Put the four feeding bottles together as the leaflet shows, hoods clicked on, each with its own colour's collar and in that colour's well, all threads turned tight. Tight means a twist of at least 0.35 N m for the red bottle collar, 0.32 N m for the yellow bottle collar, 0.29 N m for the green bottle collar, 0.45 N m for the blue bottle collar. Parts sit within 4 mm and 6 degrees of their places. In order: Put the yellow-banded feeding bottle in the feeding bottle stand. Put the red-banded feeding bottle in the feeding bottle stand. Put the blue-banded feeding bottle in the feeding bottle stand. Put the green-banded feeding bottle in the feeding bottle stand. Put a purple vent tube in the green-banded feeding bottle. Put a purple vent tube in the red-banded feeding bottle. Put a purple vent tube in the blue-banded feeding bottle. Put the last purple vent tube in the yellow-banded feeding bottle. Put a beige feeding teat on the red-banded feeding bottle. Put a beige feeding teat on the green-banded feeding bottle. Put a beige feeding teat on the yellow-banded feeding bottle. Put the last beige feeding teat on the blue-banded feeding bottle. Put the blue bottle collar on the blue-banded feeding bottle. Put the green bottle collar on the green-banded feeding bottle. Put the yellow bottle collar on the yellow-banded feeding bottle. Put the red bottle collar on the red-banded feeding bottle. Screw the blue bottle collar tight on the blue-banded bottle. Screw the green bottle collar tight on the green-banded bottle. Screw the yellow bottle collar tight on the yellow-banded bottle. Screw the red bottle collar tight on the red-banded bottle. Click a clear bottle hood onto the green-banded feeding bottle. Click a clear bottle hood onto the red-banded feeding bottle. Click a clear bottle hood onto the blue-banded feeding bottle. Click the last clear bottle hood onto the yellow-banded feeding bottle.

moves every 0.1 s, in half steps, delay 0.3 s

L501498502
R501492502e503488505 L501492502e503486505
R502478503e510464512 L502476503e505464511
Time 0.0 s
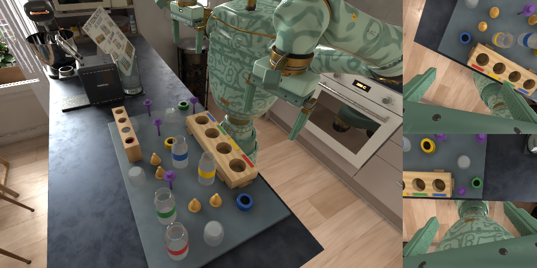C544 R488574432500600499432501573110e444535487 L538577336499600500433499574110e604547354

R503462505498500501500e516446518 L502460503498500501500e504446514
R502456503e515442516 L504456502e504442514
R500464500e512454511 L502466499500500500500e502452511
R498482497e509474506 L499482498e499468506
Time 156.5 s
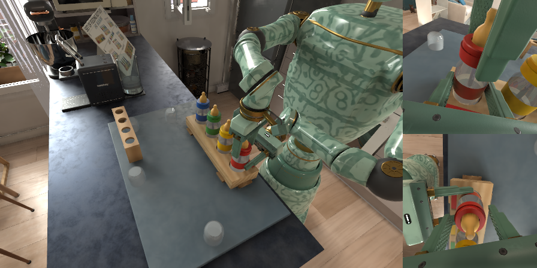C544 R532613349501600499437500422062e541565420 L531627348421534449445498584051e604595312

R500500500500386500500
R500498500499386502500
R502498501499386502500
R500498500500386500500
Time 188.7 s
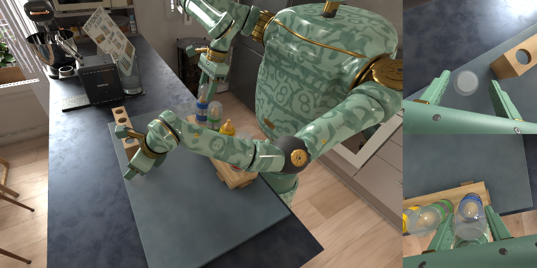C544 R504605404479597488454501589049e488545477 L452626341444581516527499596066e554596328

R502508501 L498528499502498501500
R501514503 L497552496
R502512501 L499556497
R500508500502500501500 L501542498
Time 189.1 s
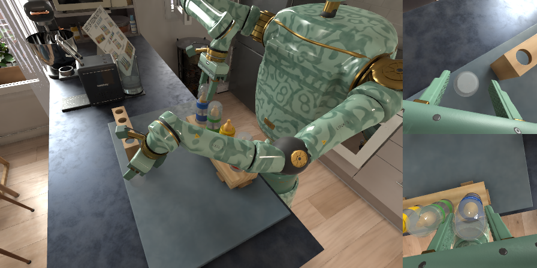C544 R505604404479597488454501589050e488545477 L452626341443581516527500596066e554596328

R496504498 L503524499
R493500496501500498500 L502510501501500503480
R493500496504500488500
R496504498511500479500 L500500500500500500500
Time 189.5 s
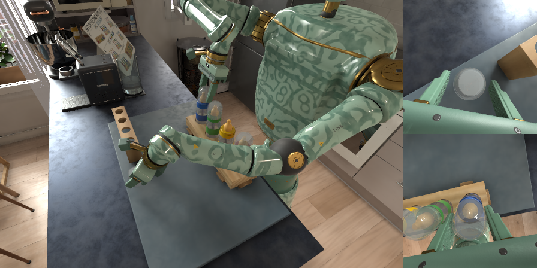C544 R504607404479597488454501589050e488546476 L451637340443581516526499596066e555600330

R498506499515500472500
R500506500515500472500
R502506501508500484500
R504506502503500495500
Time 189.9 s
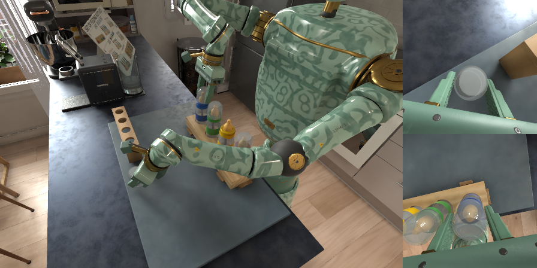C544 R503607404486599492454501589050e488547475 L451638340442580517526499596049e555601330

hold
hold
hold
hold
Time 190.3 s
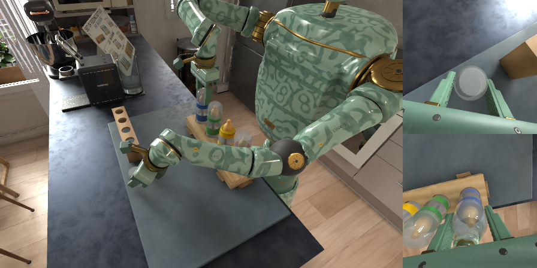C544 R503609404500600499454501589050e487548474 L451638340443580517527499596049e555600330

R500504500499500502490
hold
hold
R500512500
R500520500
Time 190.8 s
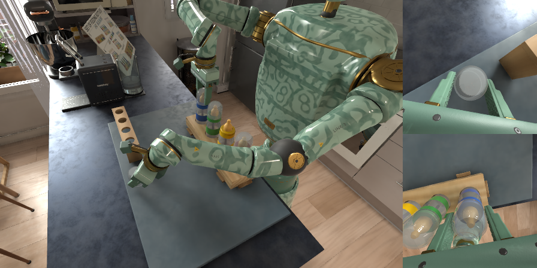C544 R503609404500600499454500589049e487548474 L451638340443580517526499596049e555600330

R500526500
R499530502
R499522502
hold
R499512502
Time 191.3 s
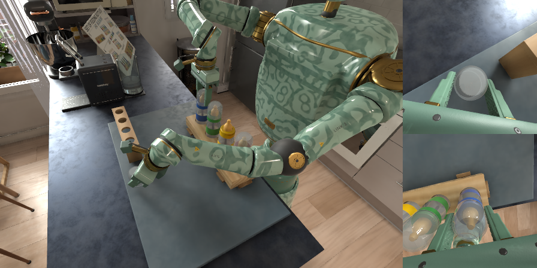C544 R503610403499600499454501589049e487549473 L451638340443580517527499596049e555600330

R500502500
R502492501
R502482501
R502482501
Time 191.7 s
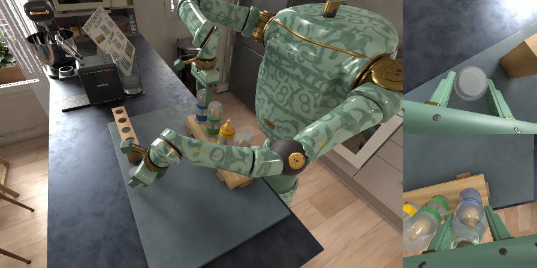C544 R503610404499600498454501589049e487549474 L451638340443580517527499596049e555600330

hold
hold
R500500500501500498500
hold
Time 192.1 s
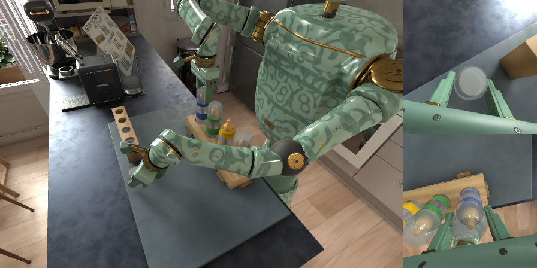C544 R503607404499600499454501589049e487548474 L451638340443580517526499596049e555600330

hold
R500508500
R500516500
R498512499
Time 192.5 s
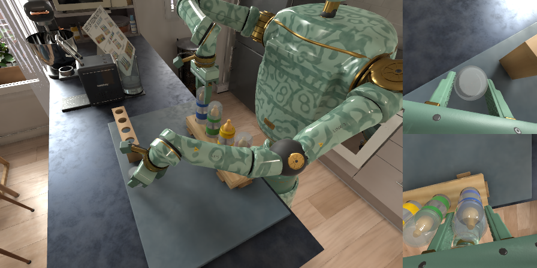C544 R503608403500600499454501589049e487548474 L451638340443580517526499596049e555600330

R500504500500500500513
hold
hold
hold
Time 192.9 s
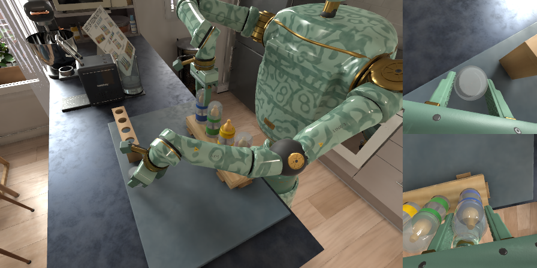C544 R503610403500600499454501589051e487549473 L451638340443580517527499596049e555600330

R500494500 L504496502
R500474500 L512478504500496500500
R500448500 L525456508499492497500
R500420500 L547440518500488496500
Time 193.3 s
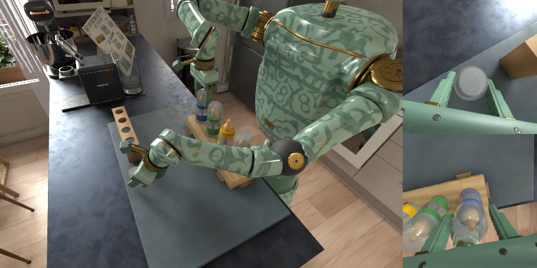C544 R503610403500600499454501589062e487549473 L451638340443580517527499596049e555600330

R497406505 L565434527501484494500
R484412523 L577436530500482491500
R473430540 L580440532501480489500
R467458546 L582440533501480489500
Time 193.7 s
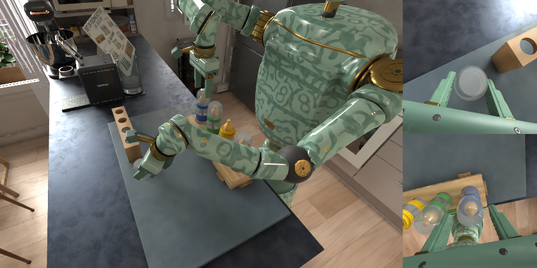C544 R502598403500600499454501589062e488544474 L458629343443581513520499598049e558602326

R474484538 L582442533501480489500
R485498521500500500500 L583442531501480489500e500470473
R494500508 L583440531501478489500
L585438532501478489500
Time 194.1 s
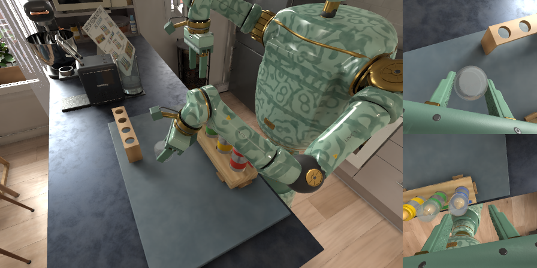C544 R497586411500600499454501589062e492537482 L475616349447585505506497600049e563604321

L584438534501480489500
L584440534499480488500
L585442532499480488500
L586444533501478489500
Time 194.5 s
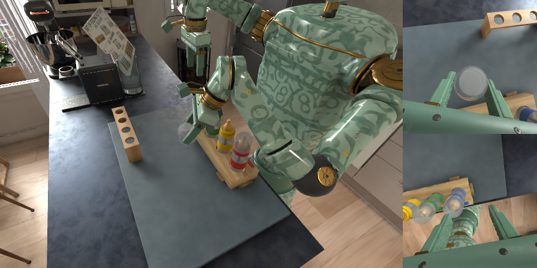C544 R496586413500600499454501589062e493537485 L492605356452588498490497599049e563596315

L588458534501478489500e501388485
L576500528501482489500e501440494
L557540520500486491500e501492498
L530558511
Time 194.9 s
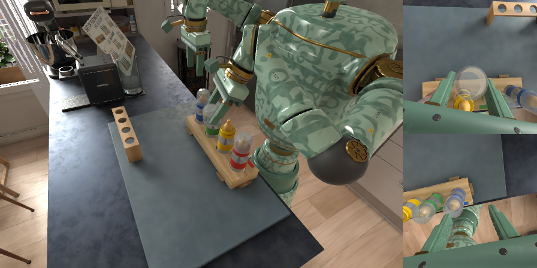C544 R496586413500600499454501589062e493537485 L510593363458590491476498597049e562574308

L511550505
L505530503501500498500
hold
L502500501
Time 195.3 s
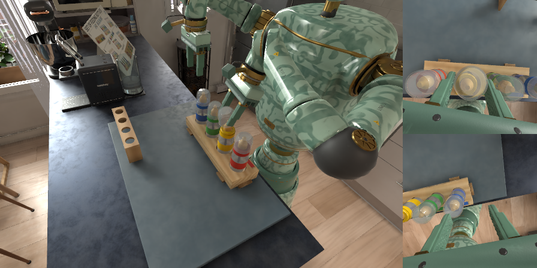C544 R496586413500600499454501589062e493537485 L520601366463592488468499595049e562569307

hold
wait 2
L500506500
L501512498
L501514498
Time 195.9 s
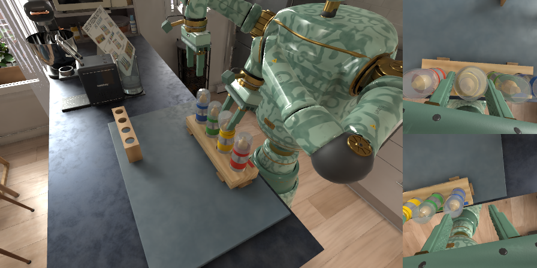C544 R496586413500600499454501589062e493537485 L520604367464592488468499595050e562572307

L503508499
L508502502
L512500504
L510500503496500512500
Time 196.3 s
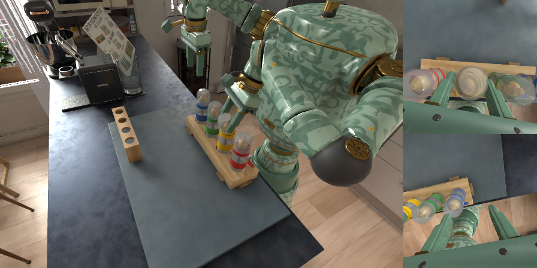C544 R496586413500600499454501589062e493537485 L520606366464593488468499595050e563574307

L505502503492500525500
L505504503489500530500e500516500
L504504502490500528500
L502504501495500518500
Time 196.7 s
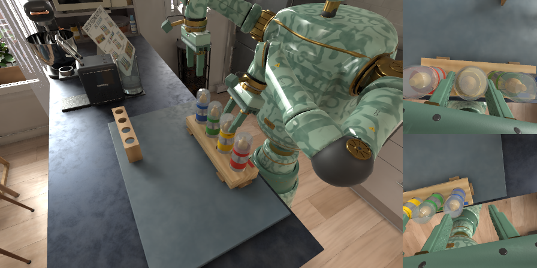C544 R496586413500600499454501589062e493537485 L521606367459590487468499595050e563574306

L500504500498500508500
L498504499
hold
hold
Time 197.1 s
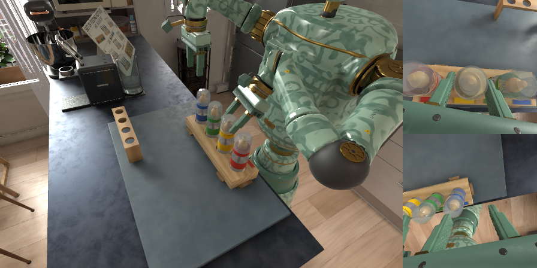C544 R496586413500600499454501589062e493537485 L522607367444581482468499595050e563576307

hold
L502504501501500498490
hold
hold
hold
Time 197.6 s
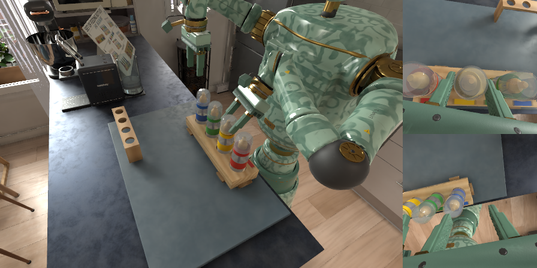C544 R496586413500600499454501589062e493537485 L522607367444581481468499595050e563576307

L498508499
L498514499
L497520501
L497526501
L497528501
L497526501
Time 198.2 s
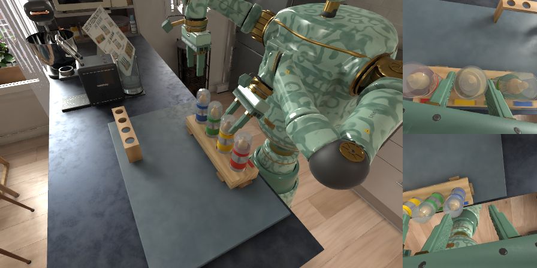C544 R496586413500600499454501589062e493537485 L521607367443580481468500595049e563576307

L498514499
L502504501
L504494502
L504484502
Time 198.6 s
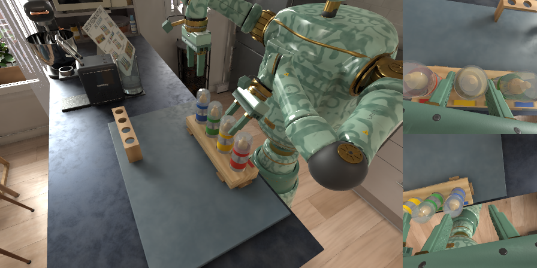C544 R496586413500600499454501589062e493537485 L521609367443580481468499595049e563578307

L502480501
L502488501
L502496501
hold
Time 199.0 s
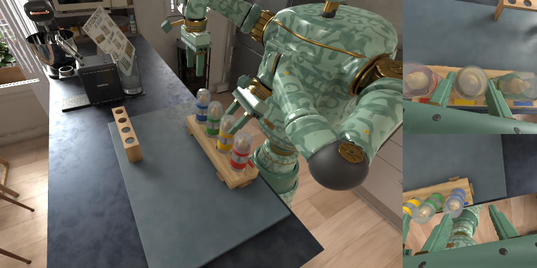C544 R495586413500600499454501589062e493537485 L521608367444581482468499595049e563576307

hold
L501506503
L500514504e499522502
L500512504
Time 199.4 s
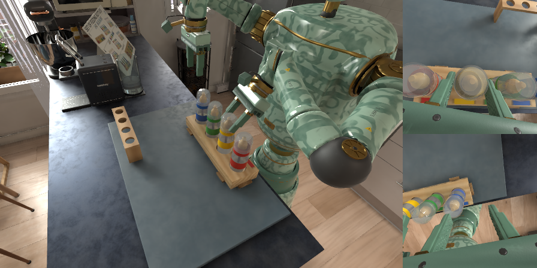C544 R495586413500600499454501589062e493537485 L521606367444581482468499595049e563574307

L501504503500500500513
hold
L502500501
L500500500
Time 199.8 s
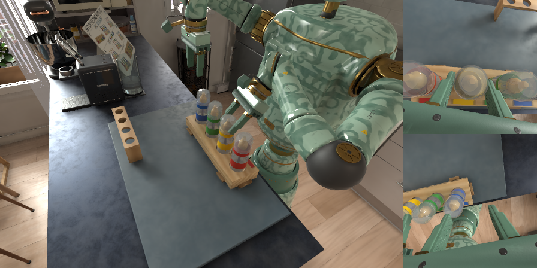C544 R496586413500600499454501589062e493537485 L521608367444581482468499595049e563577307

L500496500
L500476500e498466495
L500450500e497432496
L502424496502498496500
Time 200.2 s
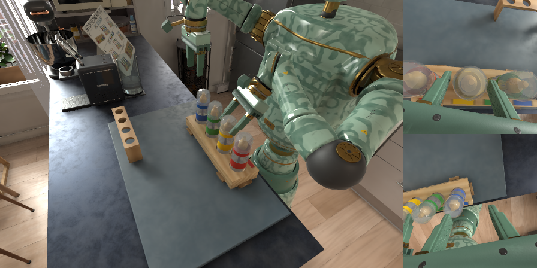C544 R496586413500600499454501589062e493537485 L521608367444581482468499595062e563577307

L504414493504498493500
L507426481508496484500
L511446470511494474500
L515468463514492469500e530478477
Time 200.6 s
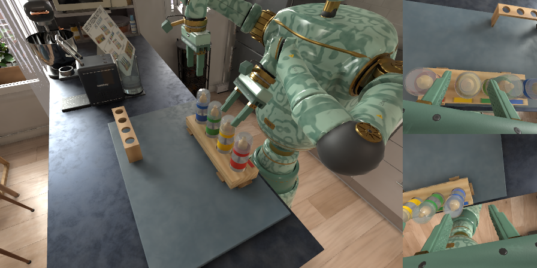C544 R496586413500600499454501589062e493537485 L521597367445582482467499594062e562565307

L515482463514492469500e527492478
L517490464514492469500e526494480
L516494465514492469500e525492482
L516496465514492469500e521494486
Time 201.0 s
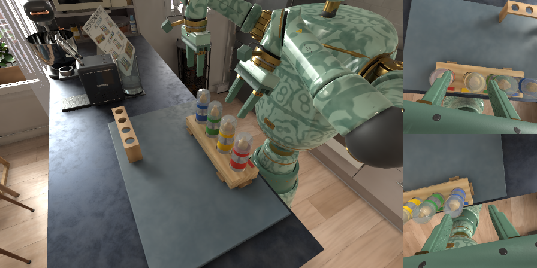C544 R496586413500600499454501589062e493537485 L524587361462591487463498593062e568555303

L517498464513492471500
L516498465511492470500
L514498469509494473500
L509498482506496483500
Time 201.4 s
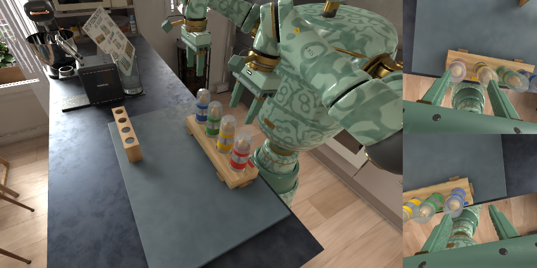C544 R496586413500600499454501589062e493537485 L527586354484599495458497591062e573554299

hold
hold
hold
hold
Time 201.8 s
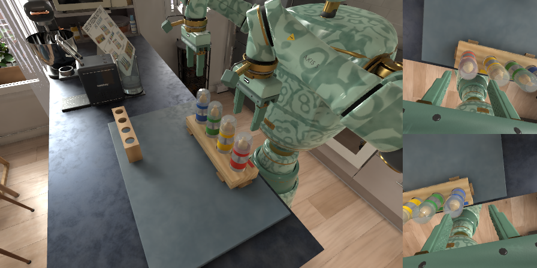C544 R496586413500600499454501589062e493537485 L529586348499600501454499589062e576552297

hold
hold
hold
hold
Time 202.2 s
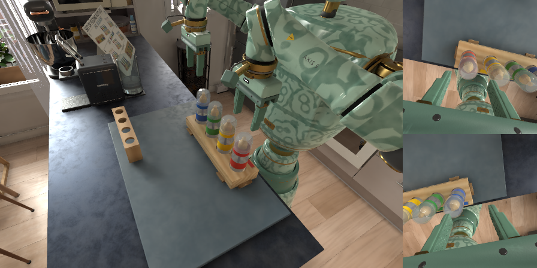C544 R496586413500600499454501589062e493537485 L529586348499600501454499589062e576552297

hold
hold
hold
hold
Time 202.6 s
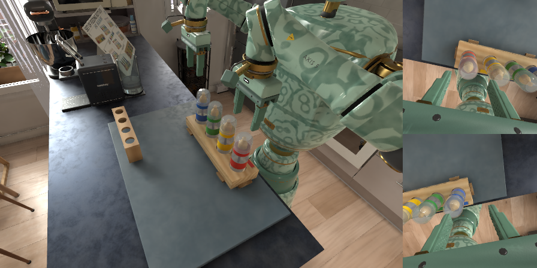C544 R496586413500600499454501589062e493537485 L529586348499600501454499589062e576552297

done
